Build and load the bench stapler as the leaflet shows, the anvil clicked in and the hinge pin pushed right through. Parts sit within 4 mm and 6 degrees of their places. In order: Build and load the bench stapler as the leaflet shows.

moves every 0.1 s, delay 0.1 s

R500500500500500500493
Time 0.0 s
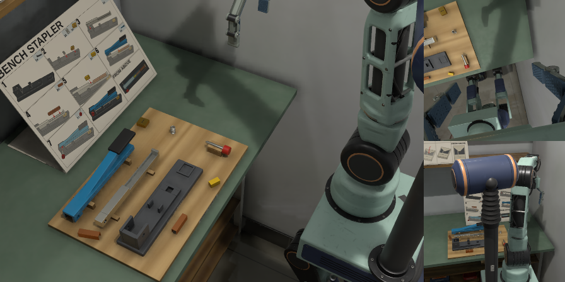C549 R525690504500600500548500588138e575613432

R494504499500503500500
R485511498500509500485
R476518497500513500500
R470522497500516500486
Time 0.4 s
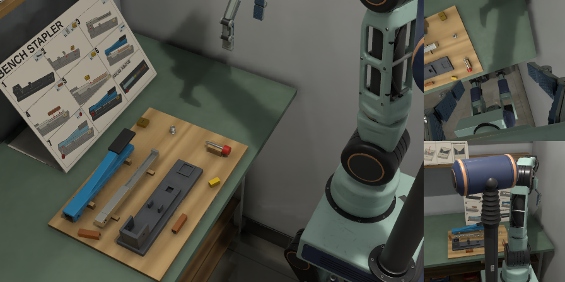C549 R521693503500600500556500583121e573614433

R468523497500518500500
R468524497500518500486
R469524496500517501500
R468524496501518501486
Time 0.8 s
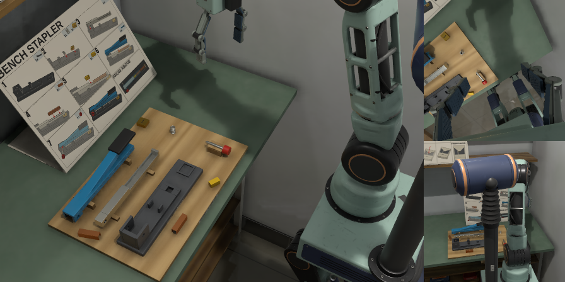C549 R507704501501600500576500565102e564616436

R468523496501518501500
R468523496500518501487
R469523497500518500500
R468524497500518500486
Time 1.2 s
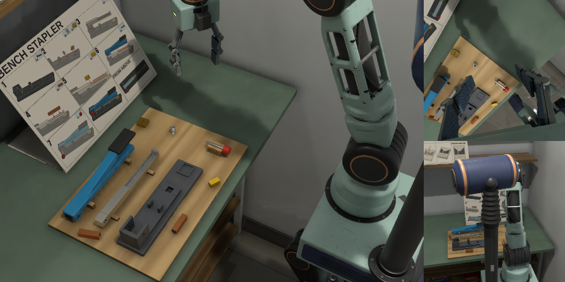C549 R493714500500600500591500541083e553620439

R468523496500517501500
R469523496501517501486
R468523497501518501500
R468524497500518501487
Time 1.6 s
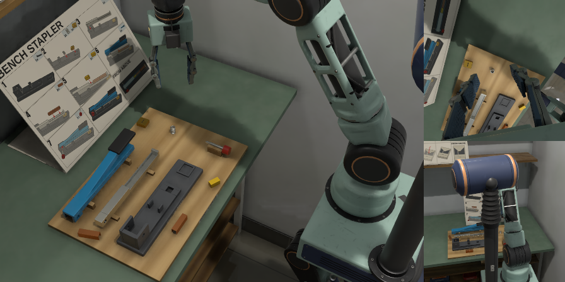C549 R479724498501600500599499516063e541626441

R469525497500518501500
R470525497500518501486
R472527496500518501500
R475531497500517500492
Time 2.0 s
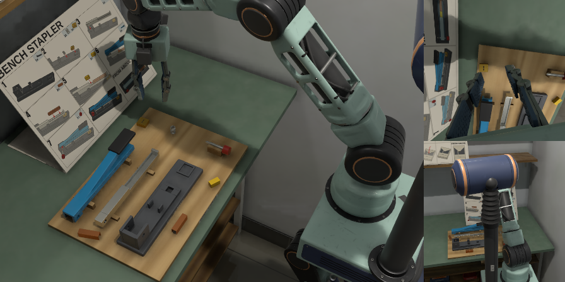C549 R465735496500600500599500488044e529634442

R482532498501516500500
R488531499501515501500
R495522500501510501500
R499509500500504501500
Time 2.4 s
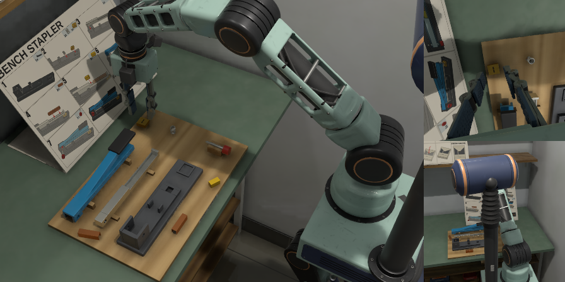C549 R458749495501600500594499465040e519643443

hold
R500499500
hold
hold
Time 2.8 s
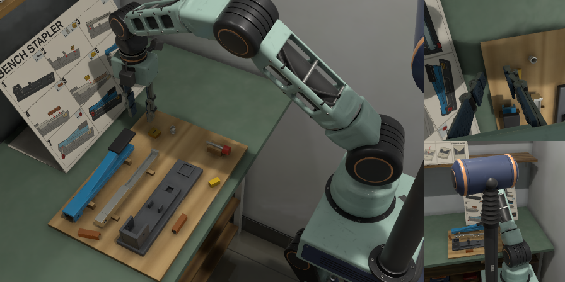C549 R458750495500600500593500463040e519644443

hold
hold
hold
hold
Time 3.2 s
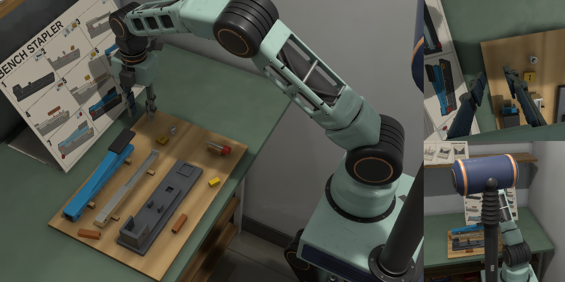C549 R458750495500600500593500464040e519644443

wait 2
R506495493500503500500
R513490485500507500500
R522491475500510500500
R527497470500512500500
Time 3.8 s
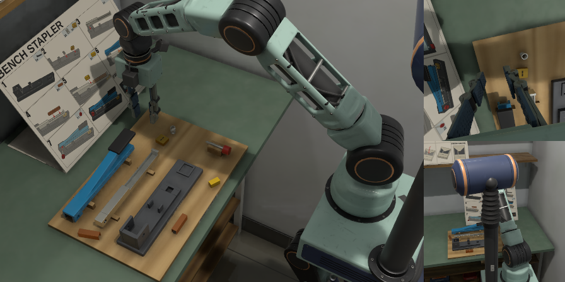C549 R462747491500600500590500457040e521641440

R525504473500511500500
R519509479499508500500
R510507489499504499500
hold
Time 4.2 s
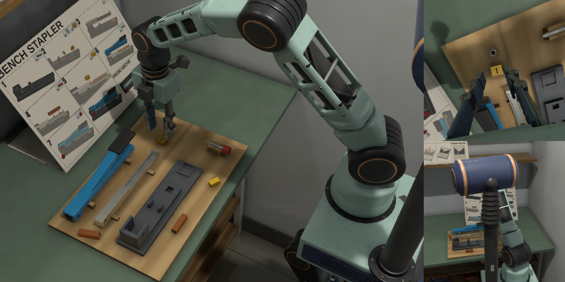C549 R472749480499600500583501445040e529632433

R500500500
hold
R500502500
R500508500500501500500
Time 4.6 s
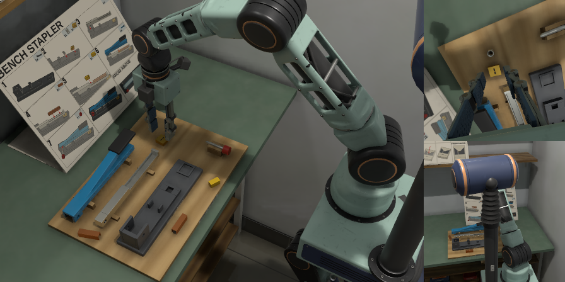C549 R472749480500600500583500445040e529632432

R500514500
R500514500
R500512500
hold
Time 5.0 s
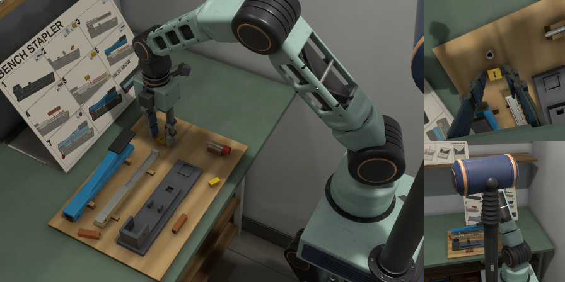C549 R472755480500600499583500444040e526634433

R500502500
hold
R500500500500500500460
hold
hold
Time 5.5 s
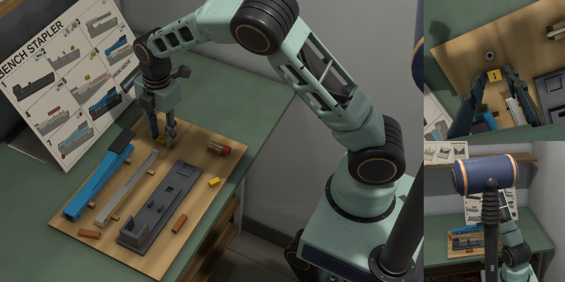C549 R472756480500600500583500444040e526635433

hold
hold
hold
hold
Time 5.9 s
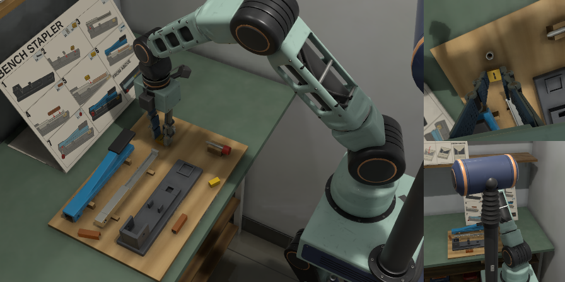C549 R472756480500600500583500444025e526635433

hold
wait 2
R500493500500497500500
R500487499500493500500
R501485497500488500500
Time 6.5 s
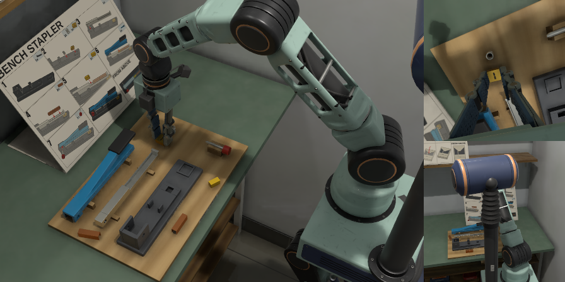C549 R472755480500600500584500445025e526634433

R503488495500485500500
R504491493500483500500
R505493492500482500500
R506494491500482499500
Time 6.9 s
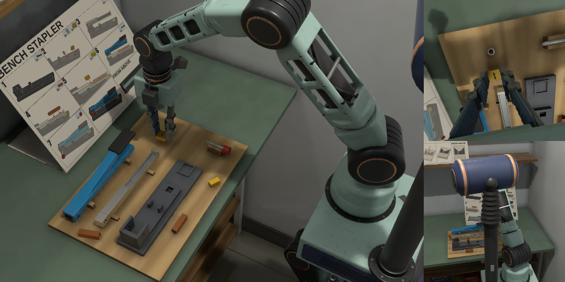C549 R473749478499600500593500464025e531631433

R507496490500483499500
R506497489500482500500
R507498489499482500500
R507498490499482500500
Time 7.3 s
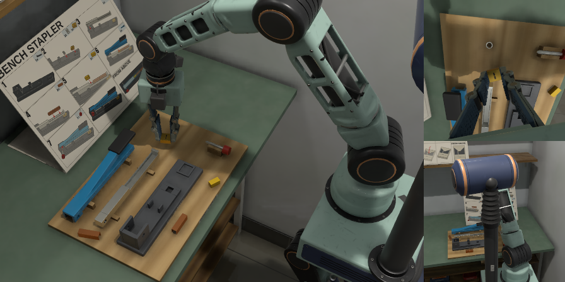C549 R476747474500600500600500491025e535628432

R506499489500482500500
R506500489500482500500
R507500488500482499500
R507500489500482500500
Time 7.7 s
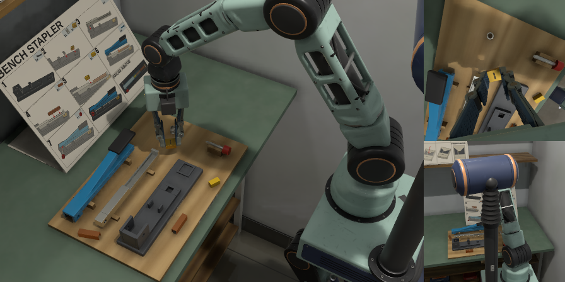C549 R479747469500600500598500519025e539625432

R506500489500482500500
R507499490500483500500
R507500489499482500500
R507500489499482500500
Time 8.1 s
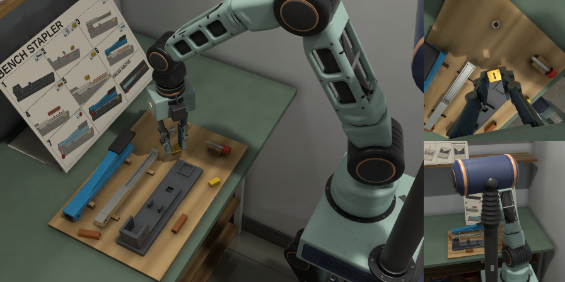C549 R482747464500600500589500545025e543623432

R506500489500482499500
R506500489500482500500
R507500489500482500500
R507501489500482500500
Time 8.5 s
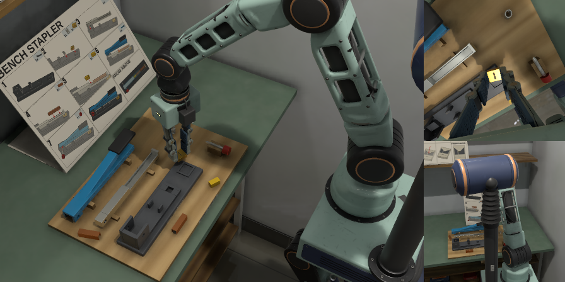C549 R485747460500600500574500568025e546621431

R506502489500483500500
R506505491500484500500
R505507493500485500500
R502505496500491499500
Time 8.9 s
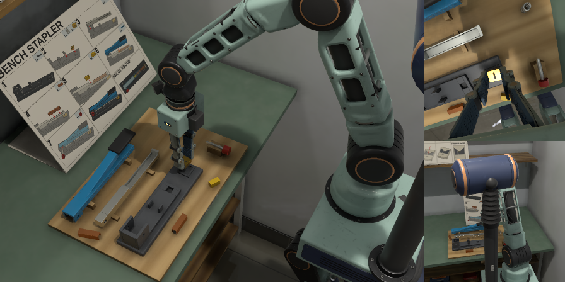C549 R488748455500600500553500585025e548620431

hold
hold
hold
R500502501500500501500
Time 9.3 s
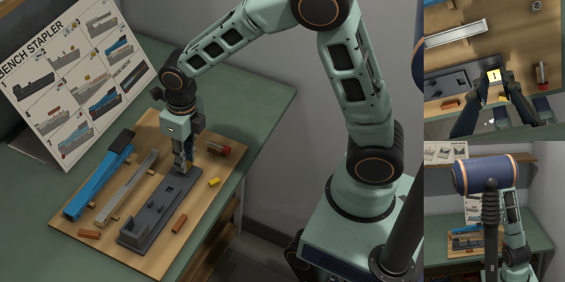C549 R488750454501600500546500589025e548620431

R500505501
R500506500
R500506500
hold
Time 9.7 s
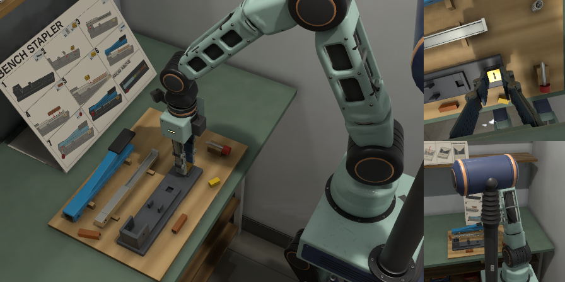C549 R488752454500600500546500589025e547621431

hold
R500504500
R500507500
R500509500
R500511500
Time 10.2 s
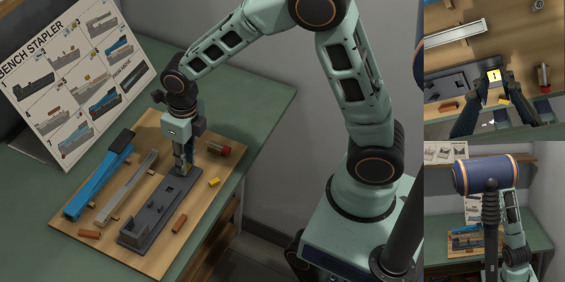C549 R488752454500600500546500589025e547621432

R500511501
hold
hold
R500508500
R500505501
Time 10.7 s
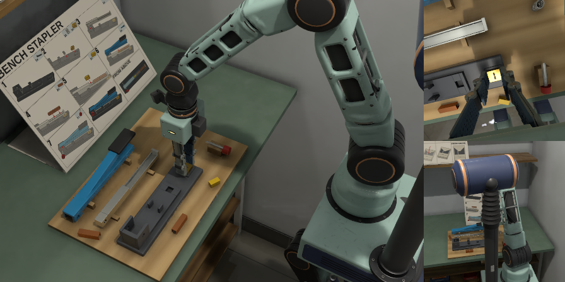C549 R488752454500600500546500589025e546621432

R500502501
R500499501
hold
R500498501
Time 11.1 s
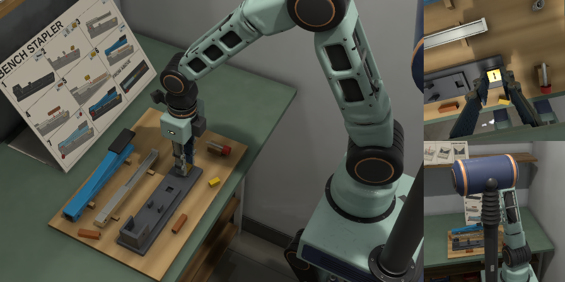C549 R488752454500600500546500589025e547621432

hold
hold
R500498500500500500510
hold
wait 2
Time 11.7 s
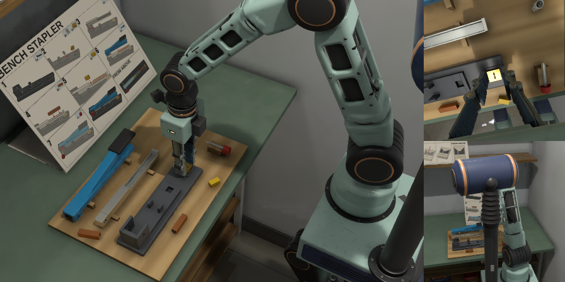C549 R488752454500600500546500589034e547621432

R500501500
hold
hold
hold
R499491502500501500493
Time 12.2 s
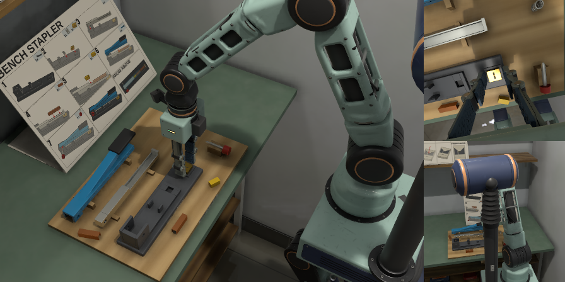C549 R488752454500600500546500589035e547621432

R498482507500503500500
R495483521500507500500
R491490535500510500500
R488496543500512500500
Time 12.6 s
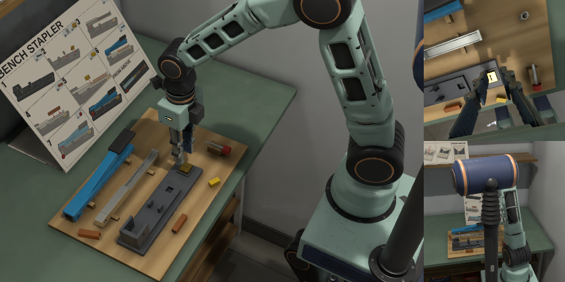C549 R487746461500600500553500585028e549620432

R488499544500512500500
R488501544500512500500e480513514
R488502544500512500500
R491506534501510500500
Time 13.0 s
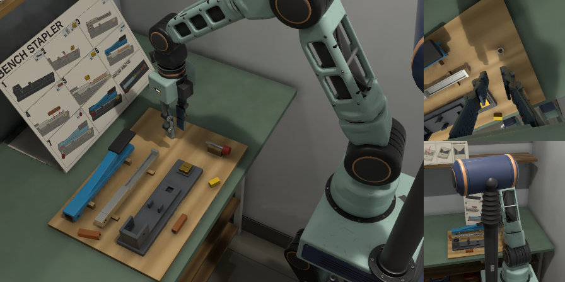C549 R481745480500600499567500574028e541625438

R495509524501507500500
R497506511
R498502503
hold
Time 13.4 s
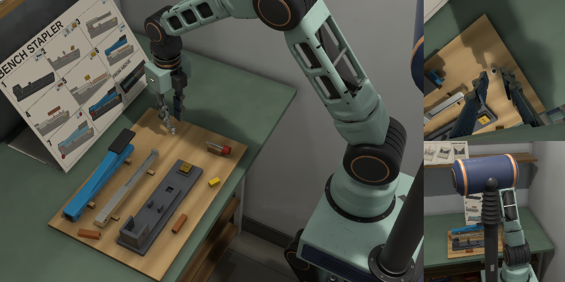C549 R478748489500600500574500568028e535630443

hold
R500508499500501500500
R500516499
R500517499
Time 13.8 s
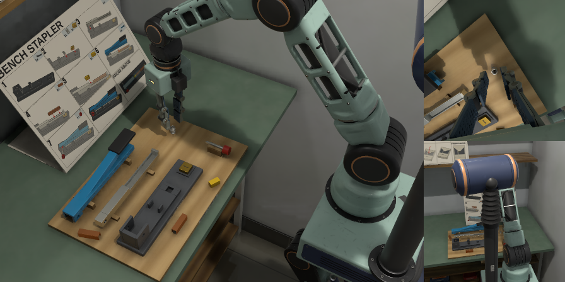C549 R478750488500600500574500567028e535630443

R500512500
R500506500
hold
hold
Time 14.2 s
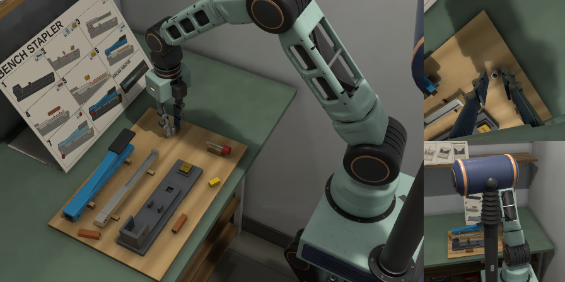C549 R478755488500600500574500567028e533632444

R501500500500500500472
hold
R500500500
hold
hold
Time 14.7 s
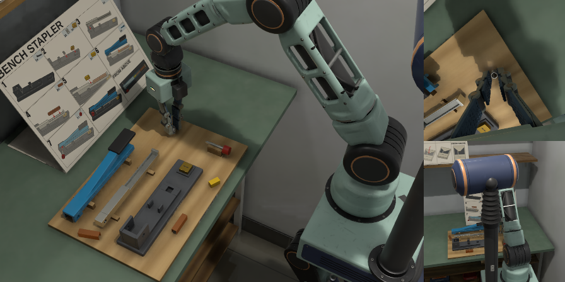C549 R478755488500600500574500567013e533632444

hold
hold
hold
R500487498500503500500
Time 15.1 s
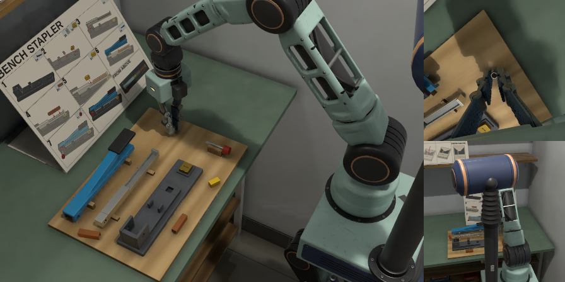C549 R478755488500600500574500567012e533632444

R500476493500506500500
R500475477500511500500
R500482461500516500500
R501490451500519500500
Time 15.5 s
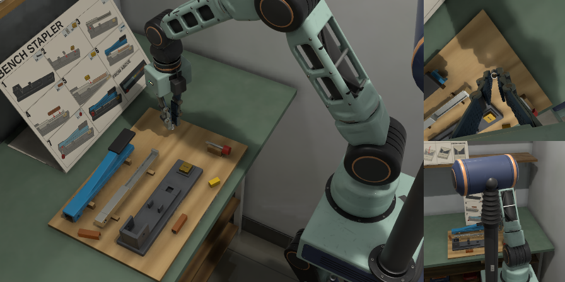C549 R478747484500600500580501560012e537628440

R501497448500519500500
R500500449500519499500
R500500449499519499500
R501500449499519500500
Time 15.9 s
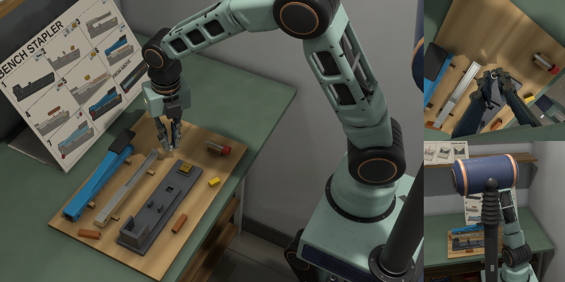C549 R479744462500600501594500535012e542623429

R501501451499518500500
R500505460499515500500
R500509472499511500500
R500507486499506500500
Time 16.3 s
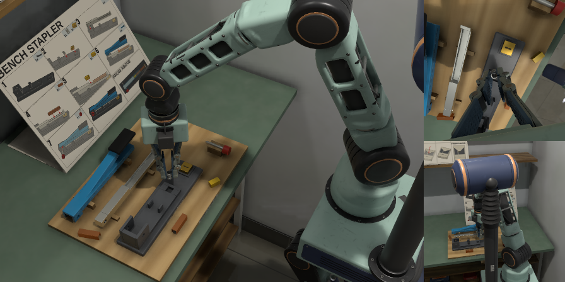C549 R480745441500600501600500509012e545621420

hold
hold
R500500500
hold
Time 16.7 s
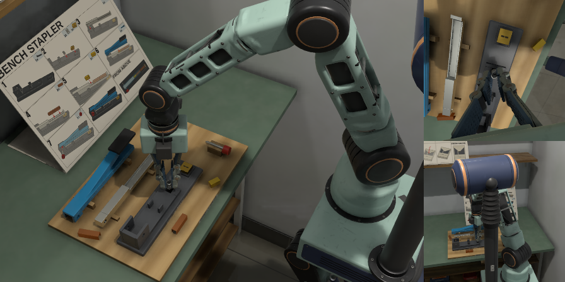C549 R480747438500600500600500504012e545621419

R500502499
R500505499
R500507499
R500507500
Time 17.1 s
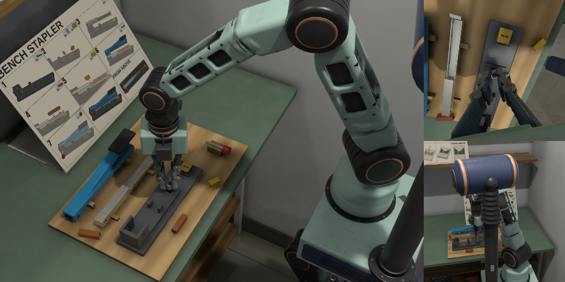C549 R480748437500600500600500504012e544622419

R500507501
R500506500
R500504500
hold
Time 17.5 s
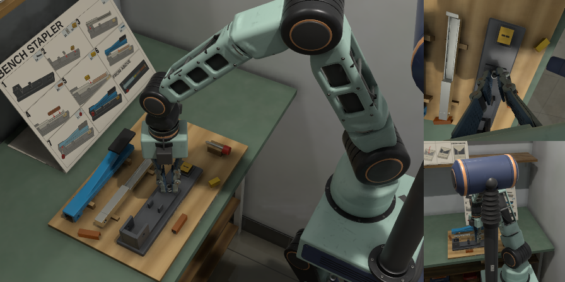C549 R480751437500600500600500504012e542623419

hold
R500501500500500500511
hold
hold
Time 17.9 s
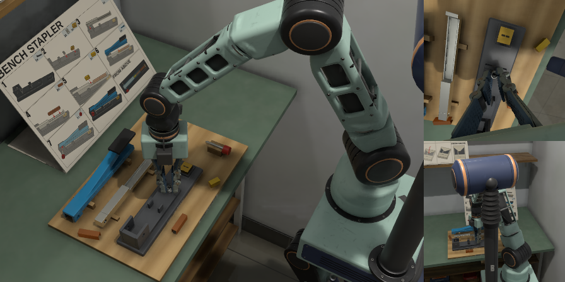C549 R480751437500600500600500504015e542623419

hold
hold
hold
R499490500500502500511
R495480499500505500500
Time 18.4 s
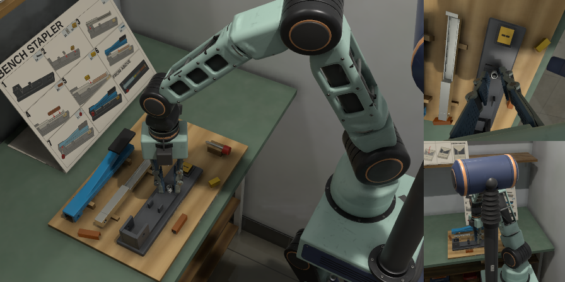C549 R480751437500600500600500504023e542623419

R483479496500510500500
R471486493500515500500
R463493492500517500500
R462498492500517500500
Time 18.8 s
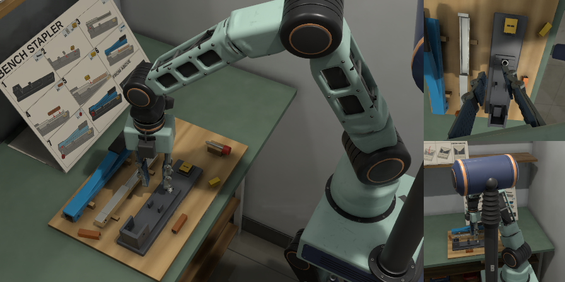C549 R471743435500600500599500486034e542623417

R462500491500517500500
R462502491500517500500
R468506493500515501500
R476509495500512501500
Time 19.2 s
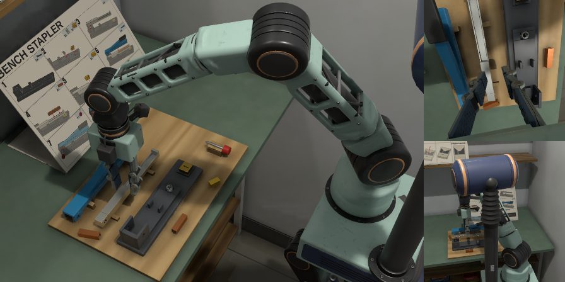C549 R454743431501600500592499462034e530631413

R487507497500507501500
R496503499
hold
hold
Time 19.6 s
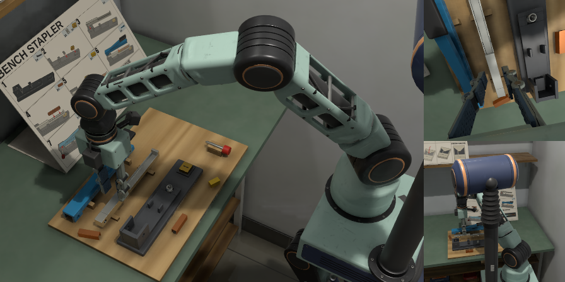C549 R450746430500600500589500453034e525635412

R500510500
R501519500
R501520500
R500515500
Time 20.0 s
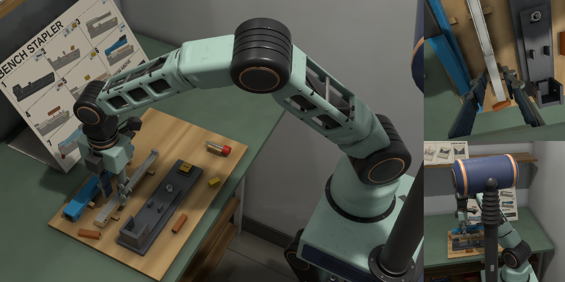C549 R450751430500600500589500454034e524637412

R500508500
hold
hold
R500500500500500501466
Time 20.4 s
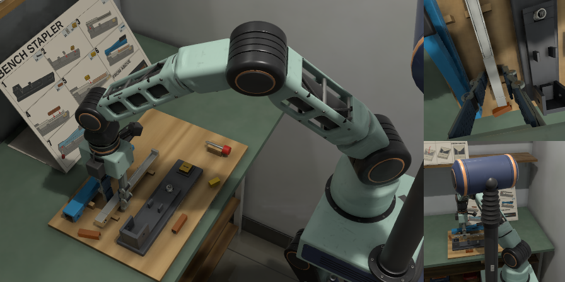C549 R450754430500600500589500454034e522638412

hold
hold
hold
hold
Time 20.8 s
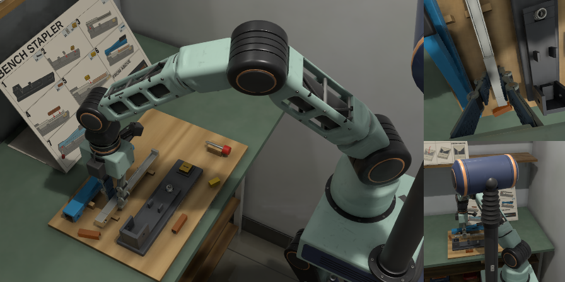C549 R450754430499600500589501454019e523638412

hold
hold
hold
R501487500
R503473499
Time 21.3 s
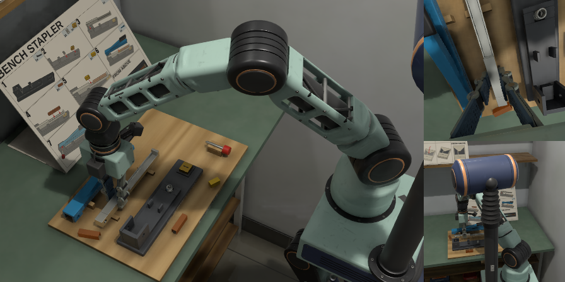C549 R450754430499600500589501454019e523638412

R511462494
R521461488
R533472481
R540488477
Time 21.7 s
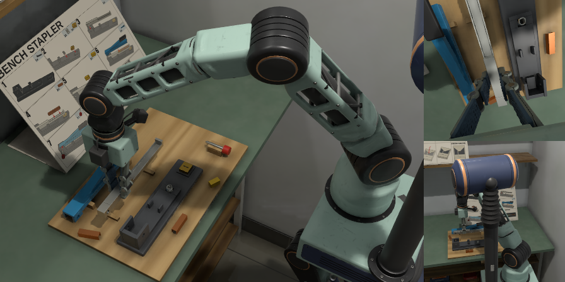C549 R455740427498600500589501454019e532630411

R535502480
R525508486
R512506493
hold
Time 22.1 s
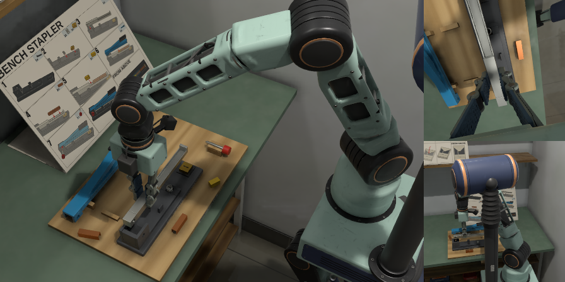C549 R469739420498600500589502454019e544623410

R500500500
hold
hold
R500502500
